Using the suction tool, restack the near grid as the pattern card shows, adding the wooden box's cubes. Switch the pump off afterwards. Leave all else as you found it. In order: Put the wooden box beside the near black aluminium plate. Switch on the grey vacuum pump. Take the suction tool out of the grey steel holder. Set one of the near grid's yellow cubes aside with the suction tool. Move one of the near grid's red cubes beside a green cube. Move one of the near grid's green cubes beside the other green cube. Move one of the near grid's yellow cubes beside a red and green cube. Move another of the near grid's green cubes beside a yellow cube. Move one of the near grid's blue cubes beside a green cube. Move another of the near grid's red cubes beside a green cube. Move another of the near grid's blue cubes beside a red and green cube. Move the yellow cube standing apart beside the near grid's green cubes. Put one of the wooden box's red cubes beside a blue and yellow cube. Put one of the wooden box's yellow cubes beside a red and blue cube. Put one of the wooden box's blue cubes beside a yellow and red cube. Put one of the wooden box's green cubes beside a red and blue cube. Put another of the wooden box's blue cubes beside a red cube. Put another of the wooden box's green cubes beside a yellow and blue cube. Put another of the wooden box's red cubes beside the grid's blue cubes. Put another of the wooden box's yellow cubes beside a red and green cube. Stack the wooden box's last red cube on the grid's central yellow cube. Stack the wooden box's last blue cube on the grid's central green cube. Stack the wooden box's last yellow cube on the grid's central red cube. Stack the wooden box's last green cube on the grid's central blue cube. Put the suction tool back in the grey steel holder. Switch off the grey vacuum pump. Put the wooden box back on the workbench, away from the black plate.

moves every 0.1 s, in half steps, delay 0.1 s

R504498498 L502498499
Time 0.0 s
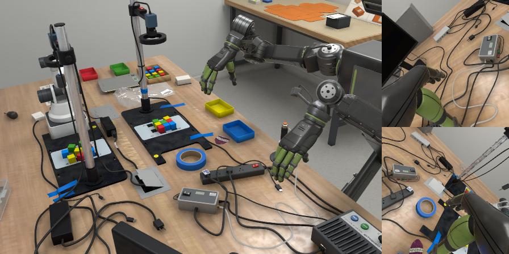C531 R522648566499600500414500448096t515488623i521606624m504606625r487607622l472604602e565644637 L561664464500600501585500552096t515512623i521394624m504394625r487393622l472396602e639636428

R504492498 L502492499
R503478501e500482500 L504480500e500482500
R503462501e501464502 L504462500e500466500
R504450500e498458496 L504450498e498456501
R504448498e494460494 L502450499e498454501
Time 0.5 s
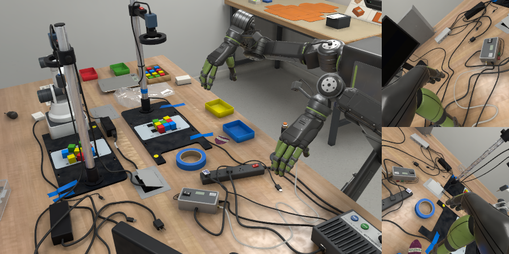C531 R522641566499600500414500448096t515488623i521606624m504606625r487607622l472604602e564637636 L561656464500600501585500552096t515512623i521394624m504394625r487393622l472396602e639630428

R502458499e498464496 L502458499e498462501
R503460501e500464500 L504462500e498464501
R504460498e500460500 L503460501e500462500
R504466498e502464504 L502466499e500466500
R504480500e506472506 L504482498e502478499
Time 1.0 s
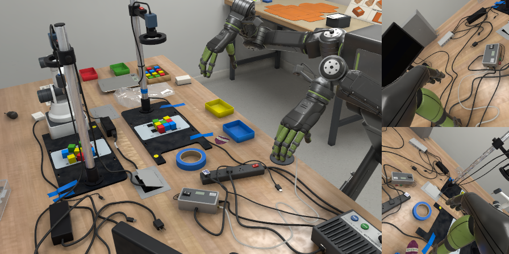C531 R522630566500600500414500448096t515488623i521606624m504606625r487607622l472604602e564627636 L561646464500600501585500552096t515512623i521394624m504394625r487393622l472396602e639619428

hold
hold
hold
L503494501
hold
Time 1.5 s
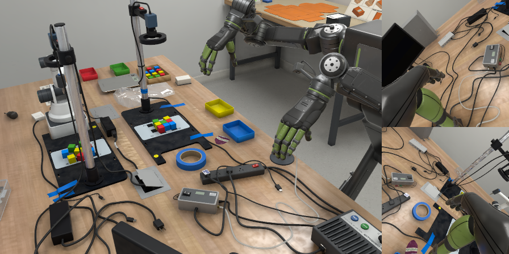C531 R522630566500600500414500448096t515488623i521606624m504606625r487607622l472604602e565625637 L561645464500600501585500552096t515512623i521394624m504394625r487393622l472396602e639618428

Lt509495502i500496498m500499500
Lt540471500i501488494m500489498r500496499l500499499
Lt558440485i504472483m500473493r498485494l497496497
Lt546417464i505465474m500466486r497477489l493488491
Lt504415453i505472477m500473485r496475484l490483485
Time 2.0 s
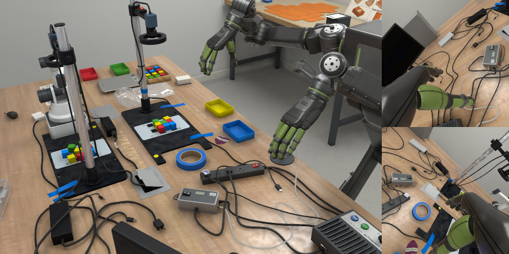C531 R522630566500600500414500448096t515488623i521606624m504606625r487607622l472604602e565625637 L561645464500600501585500552080t568470617i523376615m504373621r486383618l471395602e639618428

Lt481443466i502487487m500485489r497483488l491485485
Lt483476485m501491492l494490489
Lt491494498i498505505m500498498l497496495
Lt496508507i492528521m499524513r501514509l499500500
Lt490522512i491559527m499577514r503557516l503529517
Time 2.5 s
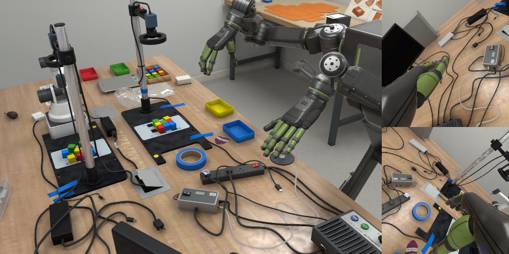C531 R522630566500600500414500448096t515488623i521606624m504606625r487607622l472604602e565625637 L561645464500600501585500552022t559401579i523369610m504358612r483365607l460378587e639618428

Lt481536510i494574517m502598476r506590488l512569508
Lt470543499i498558504m503571456r506576457l516576476
Lt475533493m502526462r505536449l511548458
Lt484518494m501504486l507513470
Lt493506496i500503499m500501494l503501490
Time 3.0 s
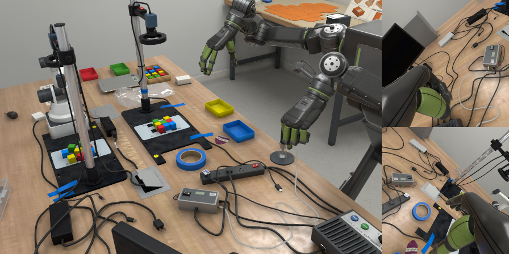C531 R522630566500600500414500448096t515488623i521606624m504606625r487607622l472604602e565625637 L561645464500600501585500552000t525452583i516446626m506456579r490460568l477462565e639618428

Lt498502498i500503499m500500495l501500495
Lt498503499
L504502500505498502500t498503499i501504499l500499497
L506506503513496502500e508504493
L508510507520492503500
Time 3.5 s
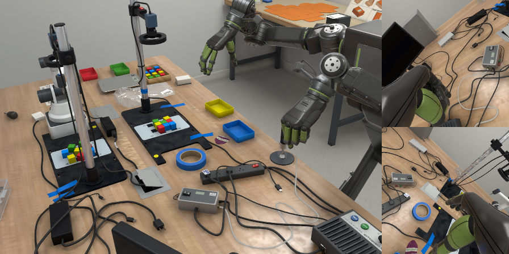C531 R522630566500600500414500448096t515488623i521606624m504606625r487607622l472604602e565625637 L561646464499600503585499553000t522455580i517450625m506456574r490460566l478461560e639618427

L509514509527488504500e518504488
L513518511533484502500e525504484
L514516513540480503500e526510486
Re500498500 L516518516548476501500e532514483
L519514517557470501500e538514482
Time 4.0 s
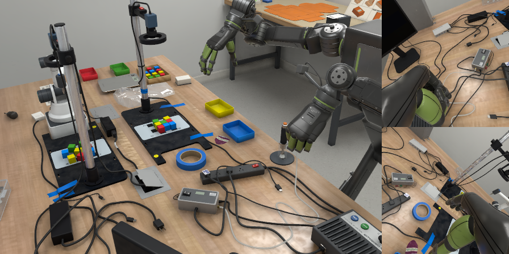C531 R522629566499600500414500448096t515488623i521606624m504606625r487607622l472604602e565625637 L563650469494594534576483562000t521456580i518452625m506456574r490460566l478461560e645620424

L521512518564464497500e544518481
Re498500496 L520502516569458497500e550514479
L523500513574454494500e555510479
Re495506496 L523492508581448490500e565514481
L521482500587442484500e564514483
